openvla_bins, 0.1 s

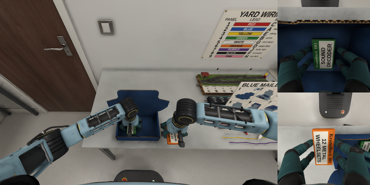R 160 194 589, 0 59 80, -100 -1 0, 45, tips 19 -31 131, 19 30 131, -19 30 131, -19 -31 131. L -42 196 705, 0 60 80, -100 -1 1, 66, tips 19 41 131, 19 -41 131, -19 -41 131, -19 41 131. Base. Head 1 53. Camera 1503, 0 -60 -80

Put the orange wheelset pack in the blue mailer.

128 128 128 128 128 128 68 128 128 128 128 128 128 128 128 128 128 128 128 129 120 115 128 128 128 151 128 128 128 128 128 128 128 128 128 128 128 128 128 128 128 128 128
